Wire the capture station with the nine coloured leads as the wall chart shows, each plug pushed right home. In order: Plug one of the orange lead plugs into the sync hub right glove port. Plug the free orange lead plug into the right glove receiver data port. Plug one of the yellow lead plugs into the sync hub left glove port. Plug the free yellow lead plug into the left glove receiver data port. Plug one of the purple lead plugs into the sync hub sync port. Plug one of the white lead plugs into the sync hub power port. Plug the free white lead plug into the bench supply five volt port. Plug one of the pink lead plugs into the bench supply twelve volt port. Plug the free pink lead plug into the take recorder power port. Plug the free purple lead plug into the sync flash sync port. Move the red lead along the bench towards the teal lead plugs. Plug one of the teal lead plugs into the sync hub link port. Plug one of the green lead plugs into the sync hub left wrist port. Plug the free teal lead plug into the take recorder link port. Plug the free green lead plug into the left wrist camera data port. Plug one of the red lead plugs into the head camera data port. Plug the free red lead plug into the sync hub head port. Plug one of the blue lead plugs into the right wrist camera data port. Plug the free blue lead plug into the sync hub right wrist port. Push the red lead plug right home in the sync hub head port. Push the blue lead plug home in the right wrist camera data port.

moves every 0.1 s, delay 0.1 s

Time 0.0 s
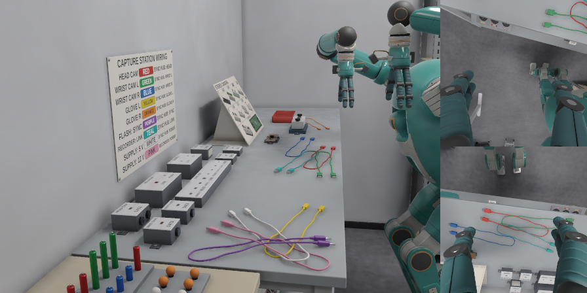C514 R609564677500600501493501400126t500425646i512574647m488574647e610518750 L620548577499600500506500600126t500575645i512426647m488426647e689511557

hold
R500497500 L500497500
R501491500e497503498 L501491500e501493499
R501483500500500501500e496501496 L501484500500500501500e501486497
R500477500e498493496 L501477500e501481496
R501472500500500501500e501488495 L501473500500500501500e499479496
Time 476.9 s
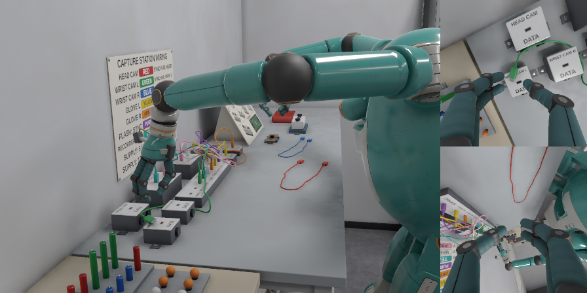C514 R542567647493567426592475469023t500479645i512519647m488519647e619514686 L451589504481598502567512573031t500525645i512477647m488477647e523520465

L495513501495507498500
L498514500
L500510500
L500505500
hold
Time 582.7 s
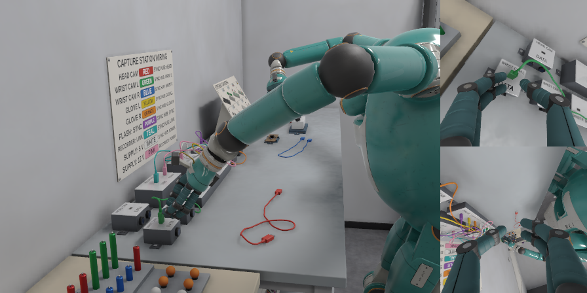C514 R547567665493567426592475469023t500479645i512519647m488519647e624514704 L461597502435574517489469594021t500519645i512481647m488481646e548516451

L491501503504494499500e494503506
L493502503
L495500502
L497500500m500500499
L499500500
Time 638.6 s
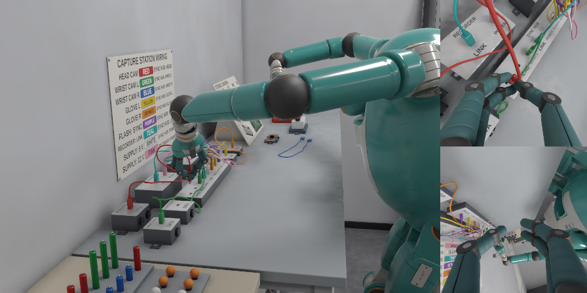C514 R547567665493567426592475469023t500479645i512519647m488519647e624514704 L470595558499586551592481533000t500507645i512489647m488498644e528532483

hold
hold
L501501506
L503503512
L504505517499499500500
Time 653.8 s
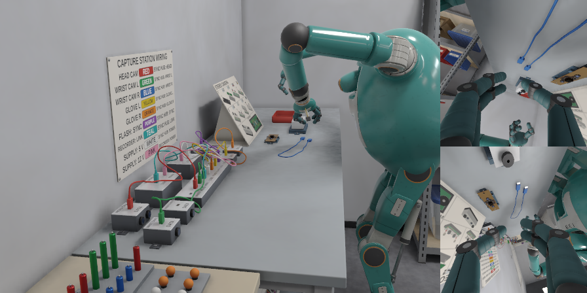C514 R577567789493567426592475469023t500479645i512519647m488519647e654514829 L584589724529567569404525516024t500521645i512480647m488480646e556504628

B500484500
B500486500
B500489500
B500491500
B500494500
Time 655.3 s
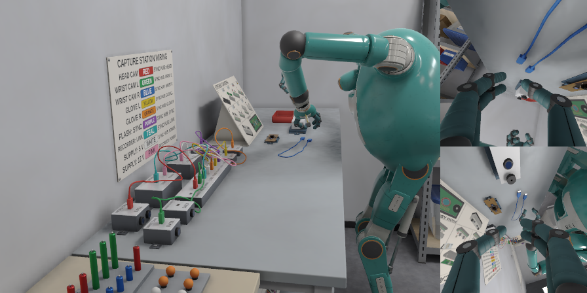C514 R579567798493567426592475469023t500479645i512519647m488519647e656514837 L586602737529567569405525516024t500521645i512480647m488480646e556514644

L501509503
hold
hold
hold
L500504502500499500500
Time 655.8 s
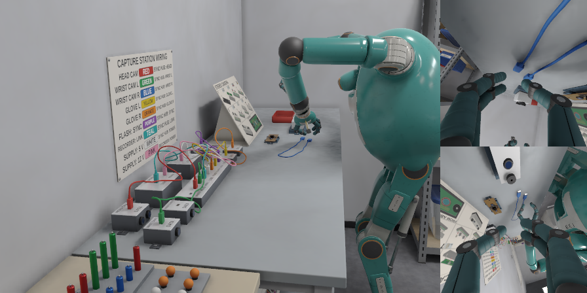C514 R579567798493567426592475469023t500479645i512519647m488519647e656514837 L587605738529567569404525516024t500521645i512480647m488480646e556515646

L499509504
L498513506500499500500
L499514506500499499500
L500513504
L500511501
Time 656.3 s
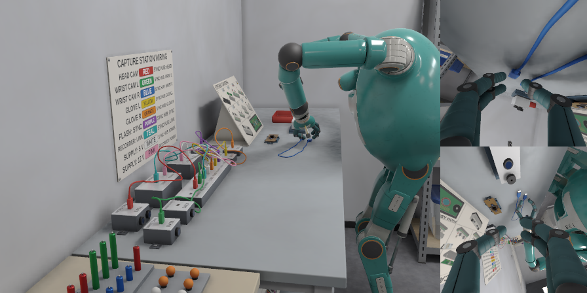C514 R579567798493567426592475469023t500479645i512519647m488519647e656514837 L586612740528567569404526514024t500521645i512480647m488480646e556521648

L500508500
L502507499
hold
L503506498t500503502
hold
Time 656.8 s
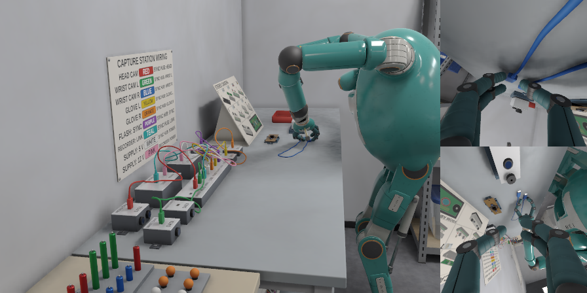C514 R579567798493567426592475469023t500479645i512519647m488519647e656514837 L585613741527566570404524514021t500518644i512480647m488480646e556522648

Lt500505503
Lt500500502i500504500m500504500
Lt500498501i500505500
Lt500497501i500505500m500504500
Lt500497501i500505500m500504500
Lt500497501i500505500m500504500
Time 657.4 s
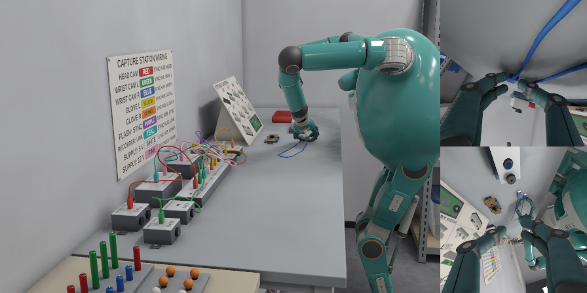C514 R579567798493567426592475469023t500479645i512519647m488519647e656514837 L586613741527566570404525514013t500514645i512484647m488484646e556523648

Lt500502501i500499500m500504500
Li500499500m500504500
L502506499499500500500m500504500
Lm500504500
Lm500505500
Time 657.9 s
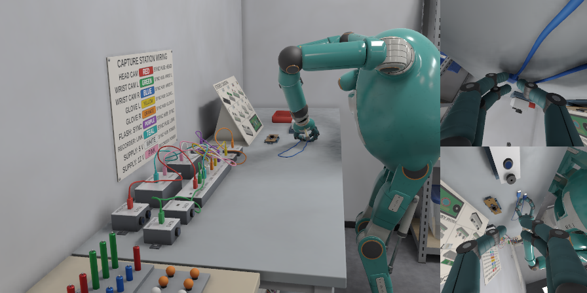C514 R579567798493567426592475469023t500479645i512519647m488519647e656514837 L586613741527566570404525514009t500514645i512484646m488491646e556522649

Lm500505500
Lt500501501m500502500
Lt500498499i500502499m500501499
Lt500494498i500505499m500503498
L503505498t500492497i500507498m500505497
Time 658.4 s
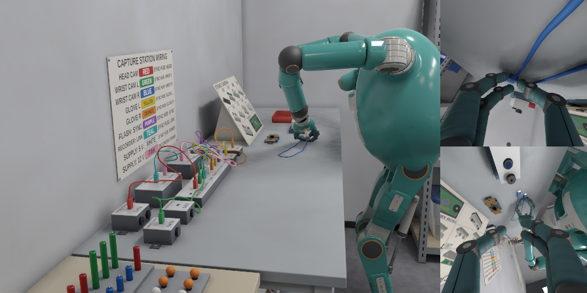C514 R579567798493567426592475469023t500479645i512519647m488519647e656514837 L586613741527566570404525514006t500513644i512484646m488495646e556522649

L502502498
L501497497
L500490495499501501500
L497483493499501502500t500496499i500508498m500500501
L492482483498502503500t500499500i500506498m500497501
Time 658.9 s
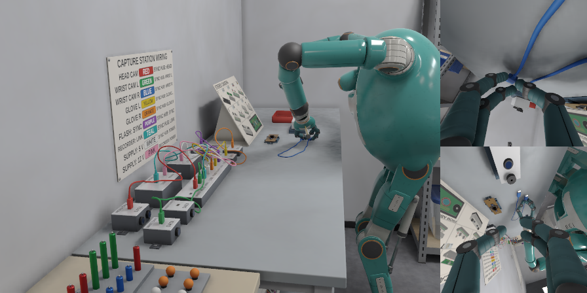C514 R579567798493567426592475469023t500479645i512519647m488519647e656514837 L586609739527567569404524514003t500511644i512483647m488498644e556517648

L486483472497504505500t500500501m500497501
L481485461497506508500t500499500i500505499m500497501
L478488454496507510500t500498499m500499501e504488450
L477489452496508510500t500497499e507492446
L476490451496508509500
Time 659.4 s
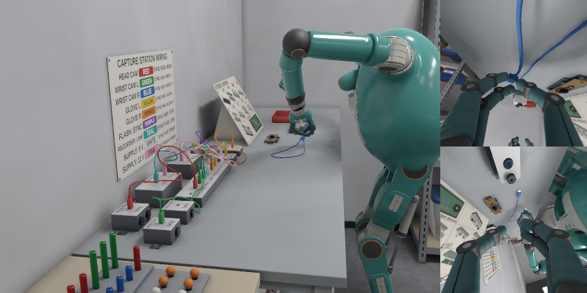C514 R579567798493567426592475469023t500479645i512519647m488519647e656514837 L576601716523576561403511523006t500513645i512484647m488495645e558507625

L477489452495508509500t500496498i500505498m500501499
L476489452495507510500t500495498i500506498m500502499
L476489452496507510500t500494497i500507497m500503499
L477490452496507510500i500508497
L477490452495507510500t500493497i500509497m500502499
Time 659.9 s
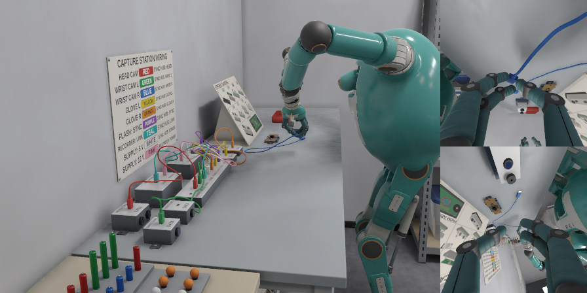C514 R579567798493567426592475469023t500479645i512519647m488519647e656514837 L563595685515586549408494538003t500512644i512484647m488498644e570502600

L476489452495507510500m500502499
L475489452495508510500t500496499i500507498m500499501e525491471
L476490452495508510500t500495498i500508497m500500501e525491475
L476490452495507510500t500494498i500509497m500501500
L476490452496507510500t500497499i500506498m500499500
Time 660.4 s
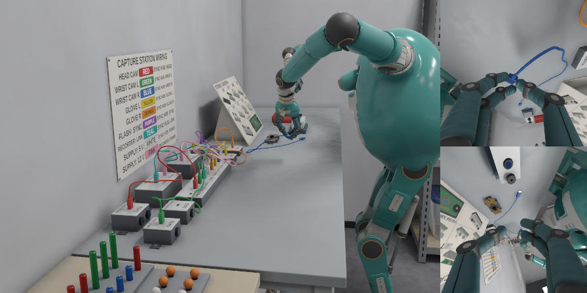C514 R579567798493567426592475469023t500479645i512519647m488519647e656513837 L550589657504592539416482551003t500512645i512484647m488499644e585498584

L476491452496507510500t500499500i500505499m500497501
L476489452495507510500
L476489452495507510500t500498499
L476490452495507510500t500496499m500501500
L478491455496507510500
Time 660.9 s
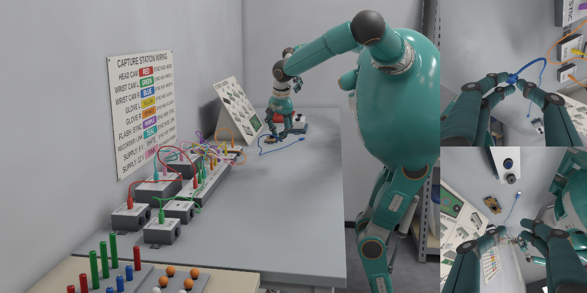C514 R579567798493567426592475469023t500479645i512519647m488519647e656514837 L540583632493595531427474563005t500513645i512485647m488496645e599498574

L480492460496506509500
L485494471497504506500
L491496482498503504500
L496498492
hold
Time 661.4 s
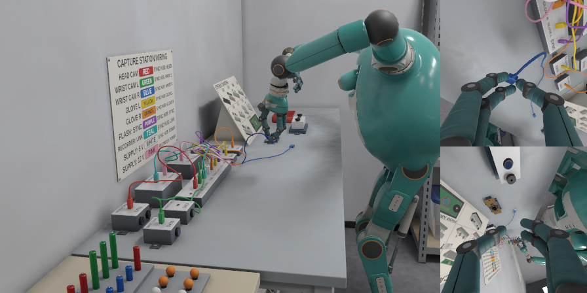C514 R579567798493567426592475469023t500479645i512519647m488519647e656514837 L534580617485595527435470570004t500512646i512484647m488497645e604498571

hold
hold
B500502500
B500504500
B500508500
B500511500
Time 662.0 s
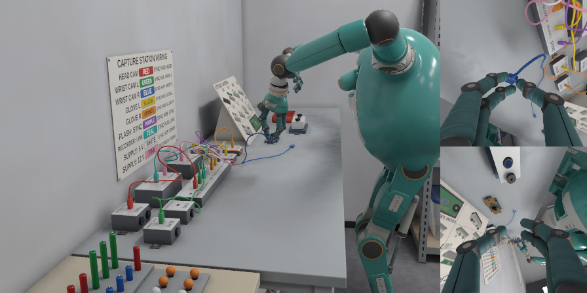C514 R578567796493567426592475469023t500479645i512519647m488519647e656514835 L533580615485595527435470570004t500512646i512484647m488497645e604498570

B500515500
B500518501
B499520501
B499523500
B500526500
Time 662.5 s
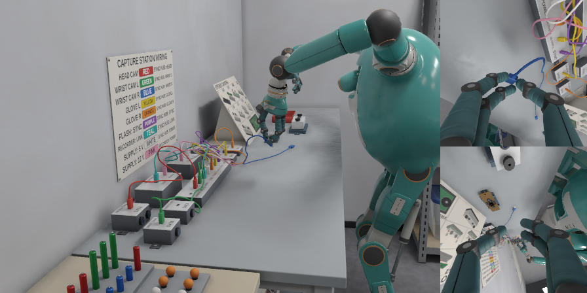C514 R576567786494567426592475469023t500479645i512519647m488519647e653514825 L531580606485595527435470569004t500512646i512484647m488497645e602498560

B500528501
B500530501
B500532501
B499533500
B499535500
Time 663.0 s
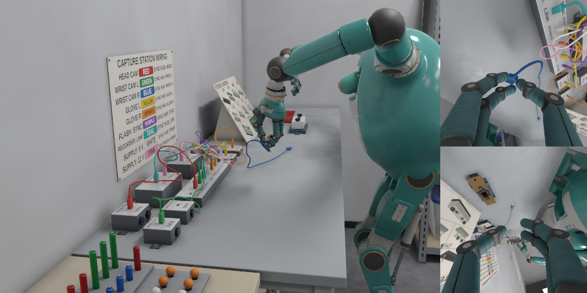C514 R572567769494567426592475470023t500479645i512519647m488519647e649514809 L527580589485595527434470569004t500512646i512484647m488497645e598498543

B500537501
B500537501
B499538501
B499538501
B500538501
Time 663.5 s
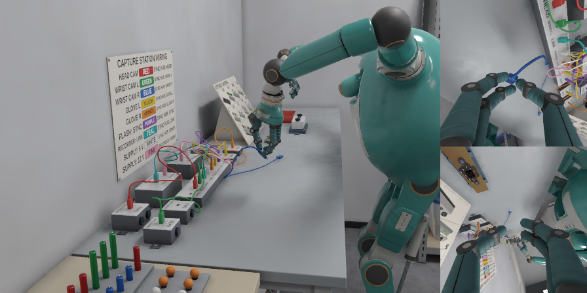C514 R566567747494567426592475470023t500479645i512519647m488519647e643514788 L522580566485595527434470569004t500512646i512484647m488497645e594498522

B500538500
B499538500
B499537501
B500536501
B500534501
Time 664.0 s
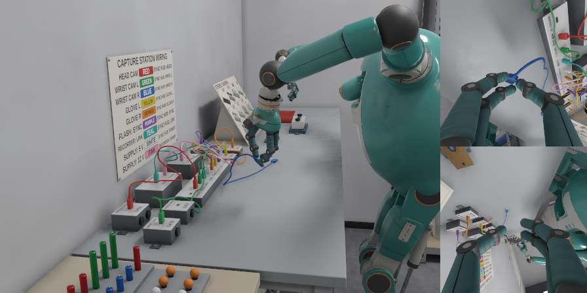C514 R562567728494567426592475470023t500479645i512519647m488519647e638514768 L518580547485595527434470569004t500512646i512484647m488497645e589498502

B499533501
B499531501
B500529500
B500527500
B500525500
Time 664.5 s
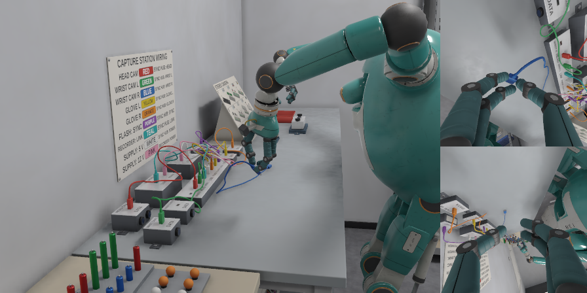C514 R558567711494567426592475470023t500479645i512519647m488519647e634514752 L514580531485595527434470569004t500512646i512484647m488497645e586498485

B500522501
B500519501
B499516500
L500500501 B499512500
B500509500
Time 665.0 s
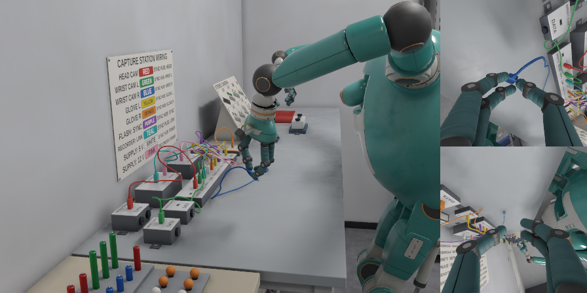C514 R555567701494567426592475471023t500479645i512519647m488519647e632514742 L512580520485595527434470569004t500512646i512484647m488497645e584498476

B500507500
hold
hold
hold
hold
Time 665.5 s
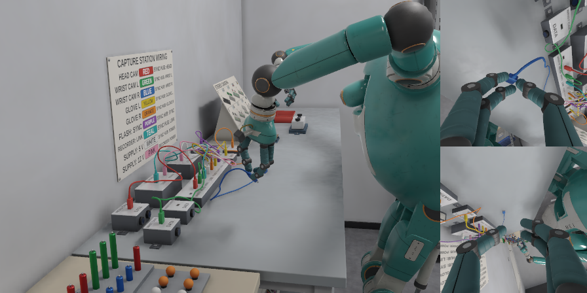C514 R555567700494567426592475471023t500479645i512519647m488519647e632514740 L512580519485595527434470569004t500512646i512484647m488497645e584498474

hold
hold
hold
hold
L496500502499502503500
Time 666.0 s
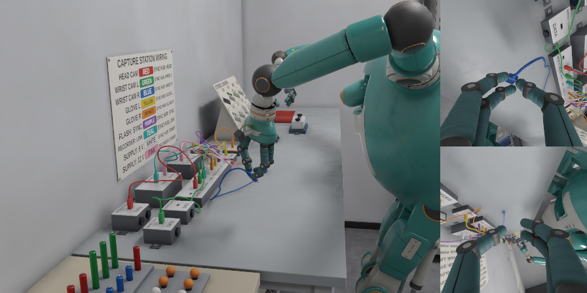C514 R555567700494567426592475470023t500479645i512519647m488519647e632514740 L512580519484595527434470569004t500512646i512484647m488497645e584499474

L491500503497505507500
L485500506494509512500i500506498m500499500
L478500509493512517500
L475500510492514519500
L474500510491514520500
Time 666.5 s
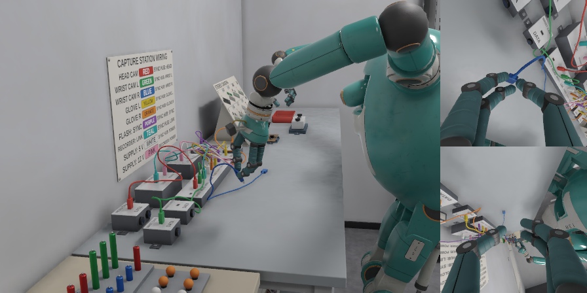C514 R555567700494567426592475470023t500479645i512519647m488519647e632514740 L502580522466592520456466583005t500512646i512484647m488497645e580499475

L474501510491514520500
L474503510492514520500m500501500
L473508509493512517500
L472515509494510514500
L472520509495508512500
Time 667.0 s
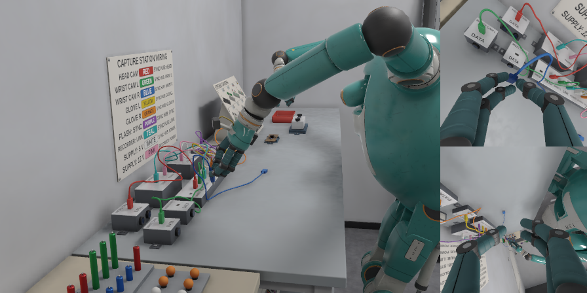C514 R555567700494567426592475470023t500479645i512519647m488519647e632514740 L486584527442580517488472595004t500512646i512484647m488497645e573502479

L474522509496506509500t500496498i500507497e477512514
L481517507497504506500t500495497i500508497m500501499e482509512
L488511504498503504500t500494497m500502499
L494505501t500495498m500501499
L498502500500500501500t500498499i500506498m500499501
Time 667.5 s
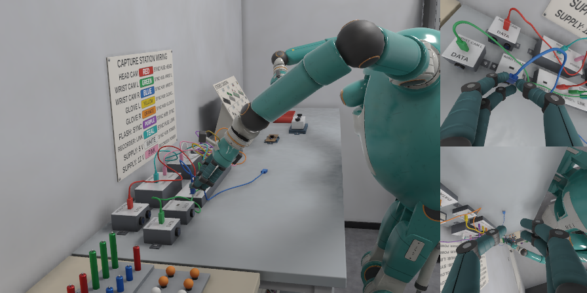C514 R555567700494567426592475470023t500479645i512519647m488519647e632514740 L477592529436575517498476597003t500512645i512485647m488499644e564506484

Lm500498501
Lt500497499
hold
L499500500
L496501501500500501500
L491503503
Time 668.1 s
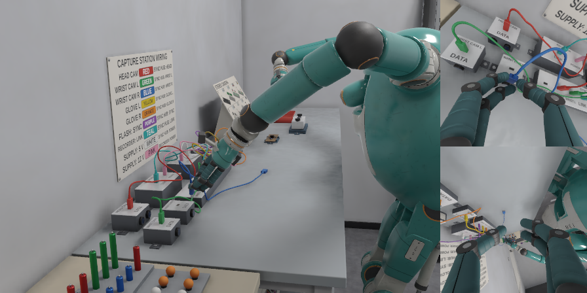C514 R555567700494567426592475470023t500479645i512519647m488519647e632514740 L476592530435574517498476597005t500513645i512485647m488497645e564507484

L485505505500499501500
L482506506500498502500
L484507505
L488507503500499501500
L493506502
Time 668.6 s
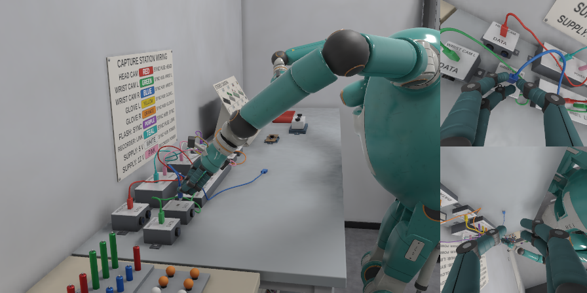C514 R555567700494567426592475470023t500479645i512519647m488519647e632514740 L468595531433573516497476597005t500513645i512485647m488497645e558511489

L498504501
L500502500
hold
hold
hold
L500502500500501500500
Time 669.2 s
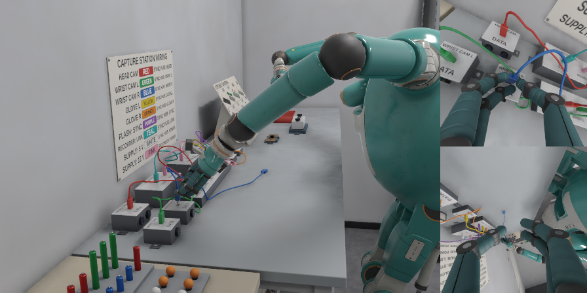C514 R555567700494567426592475470023t500479645i512519647m488519647e632514740 L467597532433572516497476597005t500513645i512485647m488497645e557512489

L500504500501501501500
L500505499
L500504499
L500504500500501500500
L500504501
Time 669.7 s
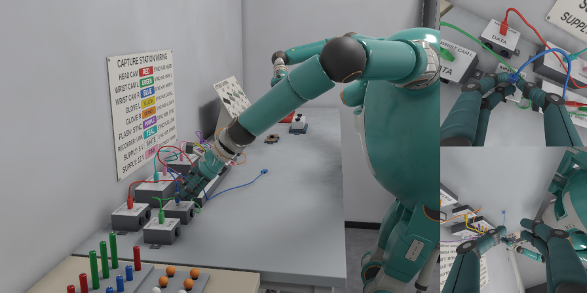C514 R555567700494567426592475470023t500479645i512519647m488519647e632514740 L467599532432572517499475597005t500513645i512485647m488497645e557514489

Lt500496499m500501500
Lt500494498i500506498m500501499
Lt500493498i500507498m500502499
Lt500493497i500508497m500502499
Lt500491496i500510496m500504498
L499503499t500488495i500512496m500505498
